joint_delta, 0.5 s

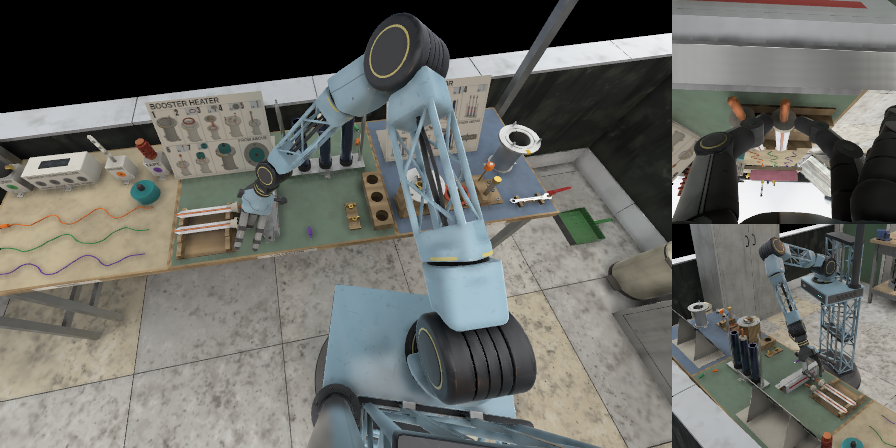R joints -15 63 41 106 -27 8 -137, 454 601 815, -16 52 -84, -96 -28 1, 27, tips 0 -26 176, 30 125 157, 0 24 178, -30 125 156. Torso joints 555. Camera 5 212 1687, 47 6 -88, 12 -99 0

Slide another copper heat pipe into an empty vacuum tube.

R489517484493490483500501t500500500i500500500m500500500r500500500
